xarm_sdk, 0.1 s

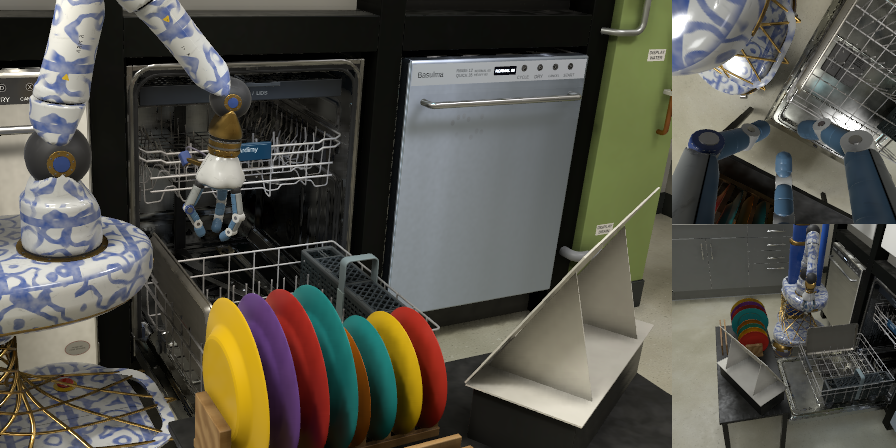R 325 -63 651, -10 1 -99, 99 -1 -10, 33, tips 0 -25 146, 21 12 146, -21 12 146. Base. Camera -203 -1510 1264, 45 82 -36, 89 -46 6
arm.set_servo_cartesian([325.5, -63.1, 651.5, -174.1, -0.6, 89.5])
arm.set_gripper_position(196)
arm.move_thumb(0.0, -24.6, 146.3)
arm.move_index(21.0, 12.1, 146.1)
arm.move_middle(-21.1, 11.9, 146.2)
base.move(0.0, 0.0, 0.0)

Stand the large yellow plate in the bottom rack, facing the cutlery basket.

arm.set_servo_cartesian([315.2, -112.2, 670.3, -173.5, -0.2, 89.5])
arm.set_gripper_position(205)
arm.move_thumb(0.0, -25.2, 146.5)
arm.move_index(21.8, 12.6, 146.4)
arm.move_middle(-22.2, 12.4, 146.6)
base.move(0.0, -0.1, 0.0)
